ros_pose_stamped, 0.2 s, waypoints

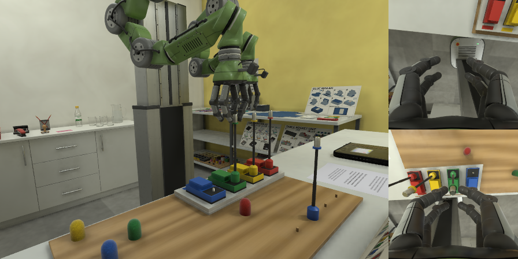R 365 -154 986, 1 0 -100, -14 -99 0, 17, tips 18 -17 147, 18 17 147, -18 17 146, -18 -17 146. L 220 180 994, 0 0 -100, -4 -100 0, 49, tips 18 33 147, 18 -32 147, -18 -32 147, -18 32 147. Base. Camera 727 -676 1057, -68 71 -17, 72 69 -3
right_pose: {position: {x: 0.3648, y: -0.1544, z: 0.9859}, orientation: {x: -0.998, y: 0.068, z: -0.003, w: 0.002}}
right_gripper: {position: 0.0175}
right_thumb: {thumb_x: 0.0182, thumb_y: -0.0166, thumb_z: 0.1471}
right_index: {index_x: 0.0184, index_y: 0.0169, index_z: 0.1465}
right_middle: {middle_x: -0.0184, middle_y: 0.0166, middle_z: 0.1462}
right_ring: {ring_x: -0.0184, ring_y: -0.0167, ring_z: 0.1464}
left_pose: {position: {x: 0.2204, y: 0.1798, z: 0.9936}, orientation: {x: -1.000, y: 0.018, z: -0.001, w: 0.002}}
left_gripper: {position: 0.0493}
left_thumb: {thumb_x: 0.0184, thumb_y: 0.0328, thumb_z: 0.1465}
left_index: {index_x: 0.0184, index_y: -0.0325, index_z: 0.1466}
left_middle: {middle_x: -0.0184, middle_y: -0.0325, middle_z: 0.1466}
left_ring: {ring_x: -0.0184, ring_y: 0.0325, ring_z: 0.1466}
base: {forward: 0.0000, left: 0.0000, turn_left: 0.000}

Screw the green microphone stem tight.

right_pose: {position: {x: 0.3654, y: -0.1633, z: 0.9857}, orientation: {x: -0.982, y: -0.189, z: -0.001, w: 0.001}}
right_gripper: {position: 0.0173}
right_index: {index_x: 0.0184, index_y: 0.0173, index_z: 0.1467}
right_middle: {middle_x: -0.0184, middle_y: 0.0160, middle_z: 0.1462}
right_ring: {ring_x: -0.0184, ring_y: -0.0164, ring_z: 0.1463}
left_pose: {position: {x: 0.2206, y: 0.1797, z: 0.9934}, orientation: {x: -1.000, y: 0.019, z: -0.001, w: 0.001}}
left_gripper: {position: 0.0496}
left_thumb: {thumb_x: 0.0184, thumb_y: 0.0332, thumb_z: 0.1470}
left_index: {index_x: 0.0184, index_y: -0.0324, index_z: 0.1469}
left_middle: {middle_x: -0.0184, middle_y: -0.0324, middle_z: 0.1469}
left_ring: {ring_x: -0.0184, ring_y: 0.0324, ring_z: 0.1469}
base: {forward: 0.0001, left: 0.0001, turn_left: 0.000}
